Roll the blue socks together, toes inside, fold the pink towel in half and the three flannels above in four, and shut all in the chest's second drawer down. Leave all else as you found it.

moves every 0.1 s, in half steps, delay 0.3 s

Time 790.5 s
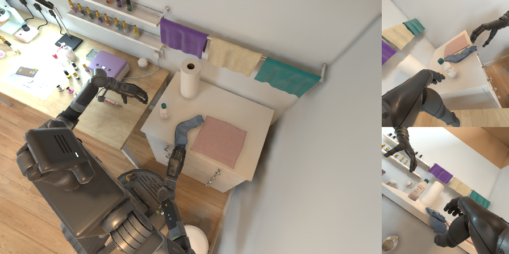C565 R493761331521553582514415551066t515507625i521587626m504588625r487588622l472590609e507733209 L435737395518598499402518505096t515512623i521394624m504394625r487393622l472396602e352734361

R503500500
hold
hold
R501506496502498501500
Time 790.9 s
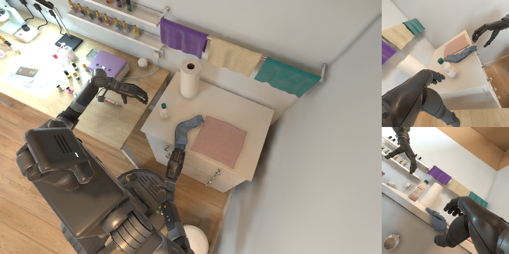C565 R492762329522550584512413548066t515507625i521587626m504588625r487588622l472590609e507733209 L435737395518598499402518505096t515512623i521394624m504394625r487393622l472396602e352734361

R502512491504496501500
R503520487507494498500
R504528485510494498500
R506536487513492497500
R506544487514492499500
R505548491513494497500
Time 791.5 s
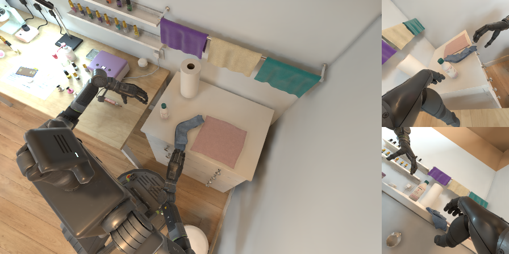C565 R492764328520548585511412547066t515507625i521587626m504588625r487588622l472590609e508732209 L435737395518598499402518505096t515512623i521394624m504394625r487393622l472396602e352734361

R503552497511498499500
R502550501510498498500
R503548505510500498500
R507542516508500499500
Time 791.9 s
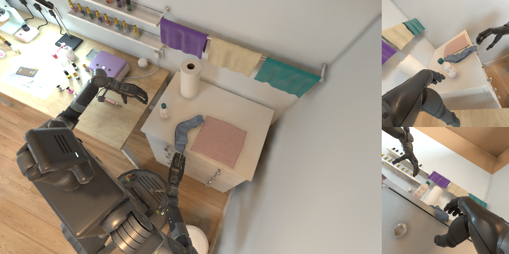C565 R493772325517540590508408539066t515507625i521587626m504588625r487588622l472590609e508733212 L435737395518598499402518505096t515512623i521394624m504394625r487393622l472396602e352734361

R509536528507500501500
R511520534504500498500
R509508533
R507502526
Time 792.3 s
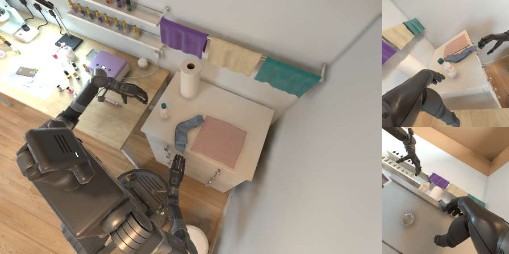C565 R493781326517533593506406532066t515507625i521587626m504588625r487588622l472590609e505739219 L435737395518598499402518505096t515512623i521394624m504394625r487393622l472396602e352734361

R506498521
R504492508
R502482501
R499476494
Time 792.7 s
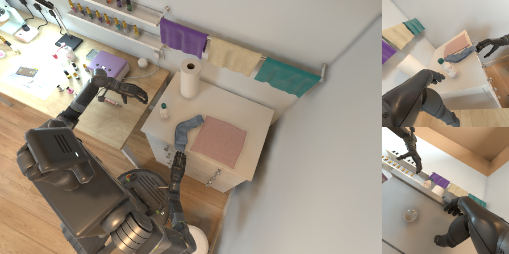C565 R495784333517531594505405530066t515507625i521587626m504588625r487588622l472590609e504741225 L435737395518598499402518505096t515512623i521394624m504394625r487393622l472396602e352734361

R501472493
R502470494499500502500
R501468496496500502500
R501470498493500502500
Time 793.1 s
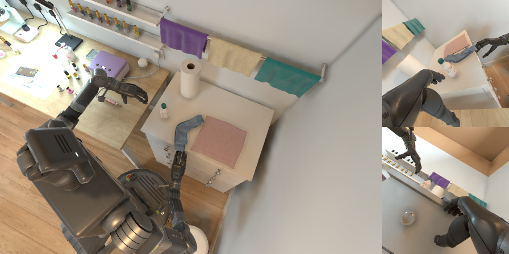C565 R495781334517531593505405531066t515507625i521587626m504588625r487587622l472590609e505741225 L435737395518598499402518505096t515512623i521394624m504394625r487393622l472396602e352734361

R500468500492500501500
R502466504490500502500
R502466507487500503500
R506470512485500503500
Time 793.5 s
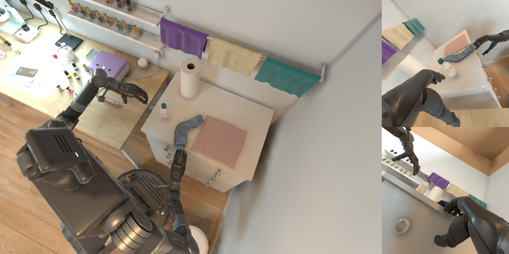C565 R495775333517534593506406533066t515507625i521587626m504588625r487588622l472590609e507738220 L435737395518598499402518505096t515512623i521394624m504394625r487393622l472396602e352734361

R506470515485500503500
R505472519485500503500e499498489
R504476521485500503500
R505482522482500503500
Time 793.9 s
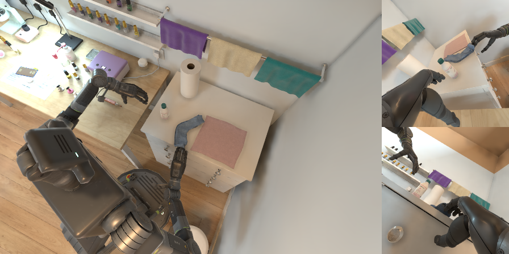C565 R495770334517542589508409541066t515507625i521587626m504588625r487588622l472590609e509735217 L435737395518598499402518505096t515512623i521394624m504394625r487393622l472396602e352734361

R504486524482500503500
R505494522482500503500
R504500521485500503500
R505506517487500503500
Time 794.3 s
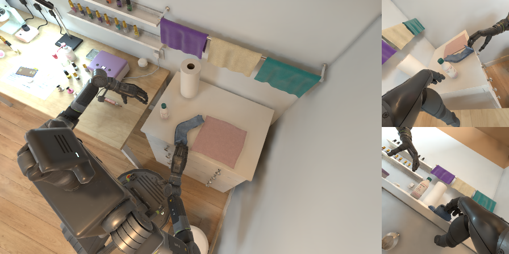C565 R496765338516552584510414551066t515507625i521587626m504588625r487588622l472590609e509735215 L435737395518598499402518505096t515512623i521394624m504394625r487393622l472396602e352735361

R504510514490500502500
R504512508493500502500
R502510504494500501500
hold
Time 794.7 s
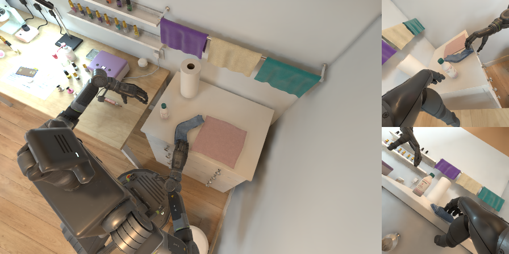C565 R496766342514561578511421560066t515507625i521587626m504588625r487588622l472590609e507736216 L435737395518598499402518505096t515512623i521394624m504394625r487393622l472396602e352735361

R500502500
hold
Ri501500500
hold
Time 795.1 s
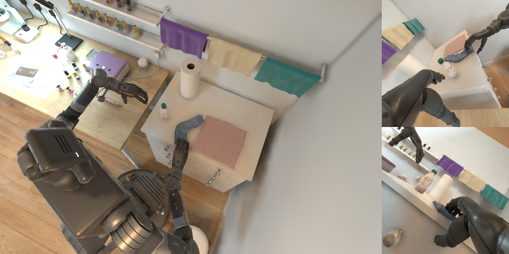C565 R497768343514564575512423563066t515507625i521587626m504588625r487588622l472590609e507737217 L435737395518598499402518505096t515512623i521394624m504394625r487393622l472396602e352735361

hold
R502504501
R502506501t500501500i500499500m500499500r500499500l500499500
R500506500503500500500t500502500i500498500r500494500l500494500
R500504497506500499500t500500499m500498500r500498500l500499500
R499504494508500499500t500501500m500499500r500497500l500498499
R499502494510500498500t500509500i500494500m500496500r500497500l500498500
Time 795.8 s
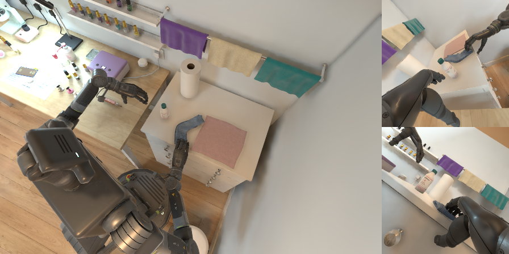C565 R497768343514564575512423563066t515507625i521588625m504588625r487588622l472589609e507737218 L435737395518598499402518505096t515512623i521394624m504394625r487393622l472396602e352735361

R499500492510500498500t500504500i500495500m500495500r500498500l500498500
R499500492510500498500t500504500i500495500m500495500r500496500l500497500
R499500489508500499500i500495500m500495500
R498500490510500500500t500503500i500498500m500499500r500496500l500497500
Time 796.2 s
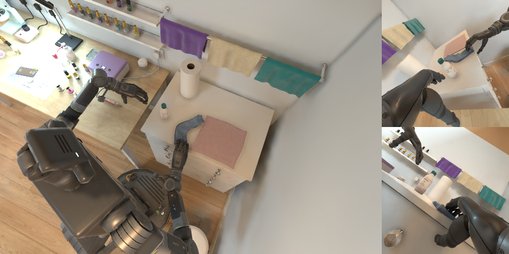C565 R496768342515560579511420559062t515510625i521586625m504587625r487584622l473585609e506737217 L435737395518598499402518505096t515512623i521394624m504394625r487393622l472396602e352735361

R498498490510500500500t501512498i499494499m500497499l500498500
R498498490510500498500t500503500i500495500m500495500r500495500l500496500
R499496492507500498500t500503500i500495500r500495500l500496500
R498496490506500499500t499502500i500495500m500495500r500495500l500496500
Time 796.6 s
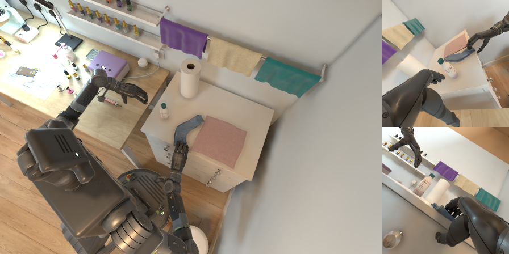C565 R496768340515554583510416553053t515514625i521582625m504582625r487580622l472581609e507737217 L435737395518598499402518505096t515512623i521394624m504394625r487393622l472396602e352735361

R498494493t500503500i500495500m500495500r500495500l500496500
R498494493t500503500i500495500m500495500
Ri500495500m500495500l500498500
Ri500498500m500499500r500497500l500497500
